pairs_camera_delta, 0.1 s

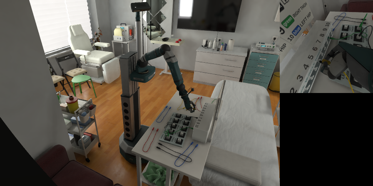R 487 148 1596, 77 52 37, -34 83 -45, 1, tips 18 35 106, 18 57 108, 7 45 63. Base. Camera 1915, -3 -87 -49

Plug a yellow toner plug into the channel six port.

position x=-17 y=+45 z=-9 rotation rx=+1.5 ry=+4.0 rz=+2.0 grip=-1 thumb thumb_x=+2 thumb_y=+12 thumb_z=-6 index index_x=+3 index_y=-12 index_z=-8 middle middle_x=+0 middle_y=+0 middle_z=+0
